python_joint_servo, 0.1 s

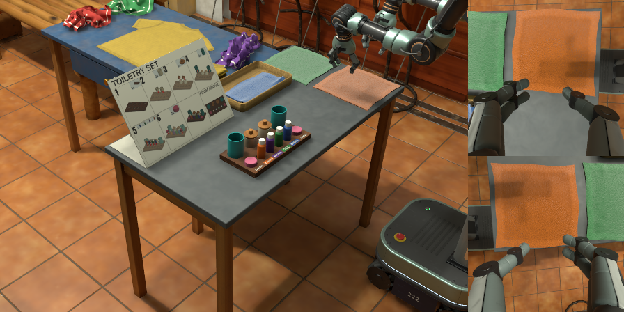R joints 15 -8 80 11 -89 1, 518 -107 128, 9 33 -94, 100 0 9, 51, tips 0 -35 145, 12 34 147, -12 34 146. L joints 15 -8 80 11 -89 1, 518 105 127, 8 -32 -94, -100 0 -8, 52, tips 0 35 145, 12 -34 146, -12 -34 146. Torso joints 862. Base. Camera -449 1777 1117, 54 -59 -60, -74 -68 1
right.servo_j([0.256, -0.137, 1.401, 0.197, -1.557, 0.024])
right.gripper.move(0.051)
right.move_thumb(0.000, -0.035, 0.145)
right.move_index(0.012, 0.034, 0.147)
right.move_middle(-0.012, 0.034, 0.146)
left.servo_j([0.260, -0.138, 1.392, 0.194, -1.561, 0.021])
left.gripper.move(0.052)
left.move_thumb(0.000, 0.035, 0.145)
left.move_index(0.012, -0.034, 0.146)
left.move_middle(-0.012, -0.034, 0.146)
torso.move(0.862)
base.move(0.000, 0.000, 0.000)

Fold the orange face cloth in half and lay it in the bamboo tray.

right.servo_j([0.271, -0.142, 1.340, 0.178, -1.524, 0.022])
right.gripper.move(0.052)
left.servo_j([0.275, -0.140, 1.333, 0.179, -1.524, 0.017])
